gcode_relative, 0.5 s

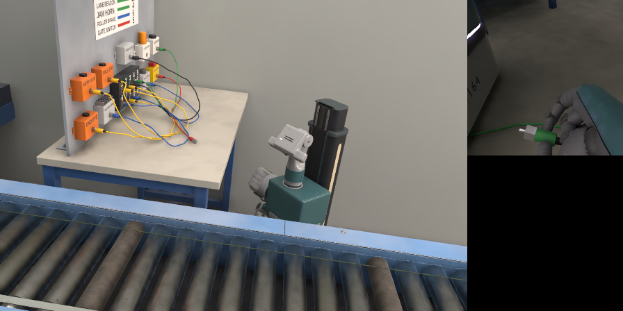R -110 -340 86, 17 66 -73, 97 -24 1, 2, tips 16 35 105, 20 58 109, 6 45 62, -10 43 56, -22 41 51. Base. Camera 1139 989 1486, -56 -71 -43, -81 58 9

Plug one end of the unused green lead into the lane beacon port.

G91 G1 X5.5 Y0.4 Z8.7 A1.2 B0.1 C-6.8 S0.0
